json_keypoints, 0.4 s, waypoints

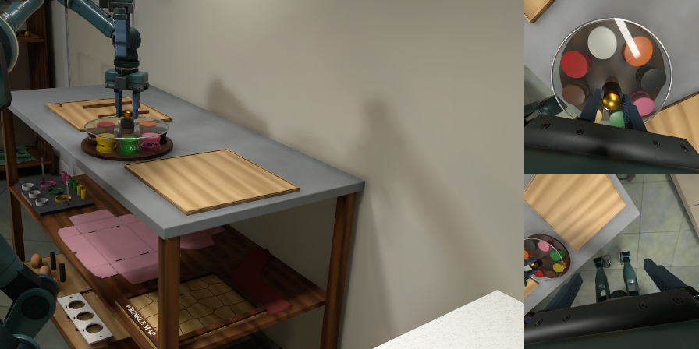R 413 -55 1168, 0 0 -100, 0 -100 0, 110. L 398 324 921, 0 0 -100, 94 -33 0, 37. Base. Camera 493 -1349 1368, 17 92 -35, 99 -16 6
{"right": {"points": [413.0, -54.9, 1288.3, 413.0, 10.1, 1168.3, 413.0, -119.9, 1168.4]}, "left": {"points": [398.3, 323.3, 1040.6, 424.5, 314.2, 920.5, 371.0, 333.0, 920.7]}, "base": [0.0, 0.0, 0.000]}

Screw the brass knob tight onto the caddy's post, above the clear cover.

{"right": {"points": [413.0, -54.9, 1288.2, 413.0, 10.1, 1168.2, 413.0, -119.9, 1168.3]}, "left": {"points": [398.5, 323.5, 1040.7, 416.7, 325.5, 920.6, 379.1, 321.7, 920.8]}, "base": [0.1, -0.2, 0.000]}
